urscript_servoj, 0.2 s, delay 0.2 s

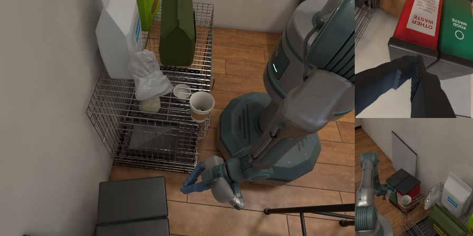R joints -59 79 100 47 -44 -1, 433 432 447, 69 16 -71, -22 97 0, 0. Torso joints 33. Camera 467 626 1190, 2 -53 -85, -99 -11 4
servoj([-1.0375, 1.3795, 1.7412, 0.8221, -0.7762, -0.0152])
rq_move(255)
set_torso([0.033])

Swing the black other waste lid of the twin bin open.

servoj([-1.0322, 1.4099, 1.7052, 0.8209, -0.7721, -0.0207])
